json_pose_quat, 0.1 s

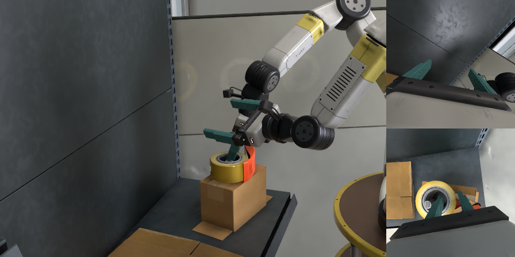R 593 18 188, 34 3 -94, 10 -99 0, 41. L 555 208 373, 93 -36 -7, -31 -86 40, 110. Camera 141 1393 813, 36 -86 -35, -93 -37 -5
{"right": {"position": [0.593, 0.018, 0.188], "rotation": [0.008, -0.983, -0.050, -0.175], "gripper": 0.041}, "left": {"position": [0.555, 0.208, 0.373], "rotation": [0.260, 0.732, 0.014, 0.630], "gripper": 0.110}}

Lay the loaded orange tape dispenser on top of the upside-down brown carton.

{"right": {"position": [0.594, 0.018, 0.193], "rotation": [0.007, -0.983, -0.050, -0.175]}, "left": {"rotation": [0.259, 0.732, 0.013, 0.630]}}
